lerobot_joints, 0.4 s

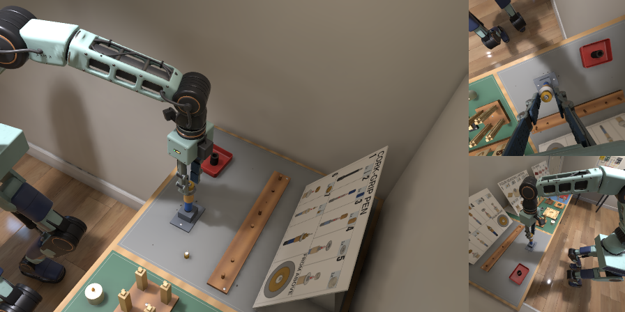R joints -15 39 -6 67 4 74 26, 617 118 154, 0 1 -100, 29 96 1, 35. Torso joints 262. Base. Camera 828 -483 963, -12 66 -74, 95 29 11
{"j1.pos": -14.7, "j2.pos": 38.7, "j3.pos": -5.9, "j4.pos": 67.3, "j5.pos": 4.2, "j6.pos": 74.0, "j7.pos": 25.6, "grip.pos": 25, "t1.pos": 261.7, "forward.pos": 0.0, "left.pos": 0.0, "turn_left.pos": 0.0}

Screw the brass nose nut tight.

{"j1.pos": -8.0, "j2.pos": 38.5, "j3.pos": 5.4, "j4.pos": 67.5, "j5.pos": -3.1, "j6.pos": 73.9, "j7.pos": -24.5, "grip.pos": 25, "t1.pos": 261.7, "forward.pos": 0.1, "left.pos": 0.0, "turn_left.pos": 0.0}
